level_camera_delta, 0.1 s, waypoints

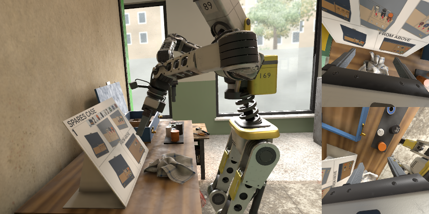R 17 182 1071, 0 100 0, 87 0 49, 68. L -78 223 775, -42 91 4, 11 0 99, 110. Base. Camera 403, -1 19 98, 100 6 0

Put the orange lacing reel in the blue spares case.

R508523505500519500500 L501500501501500500500 B500500499
